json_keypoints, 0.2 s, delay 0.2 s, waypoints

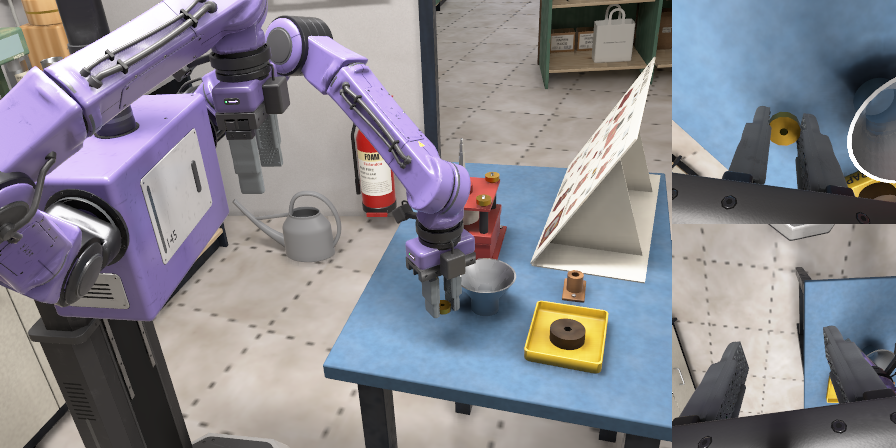R 340 -152 368, 0 0 -100, 0 100 0, 66. L 542 -9 61, 0 0 -100, 81 59 0, 25. Base. Camera 634 -855 710, -24 83 -50, 97 22 -11
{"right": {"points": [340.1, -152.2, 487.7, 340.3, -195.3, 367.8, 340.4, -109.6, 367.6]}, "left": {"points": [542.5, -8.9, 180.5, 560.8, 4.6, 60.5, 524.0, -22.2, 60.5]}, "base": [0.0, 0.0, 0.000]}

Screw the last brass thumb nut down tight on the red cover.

{"right": {"points": [339.4, -151.0, 488.2, 340.1, -194.2, 368.3, 339.8, -108.4, 368.1]}, "left": {"points": [537.1, 15.5, 210.5, 542.5, 23.9, 90.5, 531.3, 7.3, 90.5]}, "base": [0.0, -0.1, 0.000]}
